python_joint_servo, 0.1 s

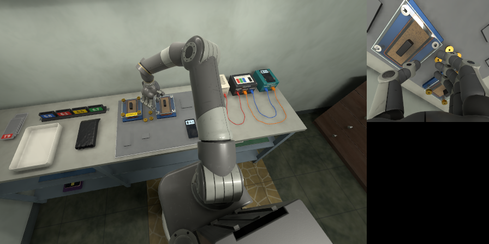R joints 18 60 38 82 -58 62 -107, 694 73 100, 0 1 -100, -53 85 1, 36, tips 0 -30 176, 30 28 178, 0 29 178, -30 28 178. Torso joints 858. Camera 5 132 893, 50 -20 -84, -36 -93 0
arm.servo_j([0.312, 1.045, 0.666, 1.431, -1.014, 1.079, -1.865])
arm.gripper.move(0.036)
arm.move_thumb(0.000, -0.030, 0.176)
arm.move_index(0.030, 0.028, 0.178)
arm.move_middle(0.000, 0.029, 0.178)
arm.move_ring(-0.030, 0.028, 0.178)
torso.move(0.858)

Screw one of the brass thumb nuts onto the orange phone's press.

arm.servo_j([0.297, 1.058, 0.680, 1.423, -1.036, 1.090, -1.987])
arm.move_thumb(0.000, -0.031, 0.176)
arm.move_middle(0.000, 0.028, 0.178)
